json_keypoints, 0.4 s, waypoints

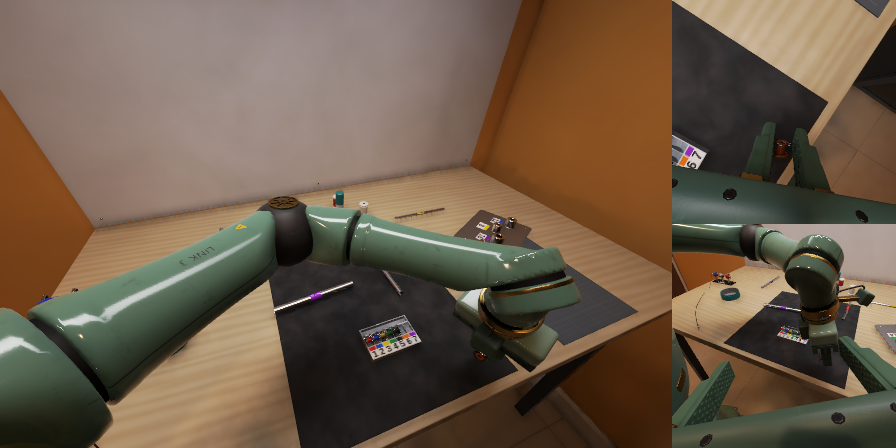R 372 -188 216, 27 90 -35, 96 -21 19, 110. L 512 -74 52, 24 -10 -97, -40 -92 0, 20. Base. Camera 195 40 471, 72 37 -59, 46 -89 0
{"right": {"points": [339.7, -296.2, 257.9, 309.5, -174.6, 203.9, 434.1, -202.0, 229.0]}, "left": {"points": [483.4, -61.7, 167.9, 503.8, -91.9, 51.8, 519.7, -55.7, 51.9]}, "base": [0.0, 0.0, 0.000]}

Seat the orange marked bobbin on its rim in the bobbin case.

{"right": {"points": [339.8, -296.2, 257.8, 309.7, -174.6, 203.8, 434.2, -202.0, 228.9]}, "left": {"points": [482.3, -53.0, 175.6, 504.8, -82.5, 60.0, 519.8, -49.7, 60.2]}, "base": [0.0, 0.2, 0.000]}
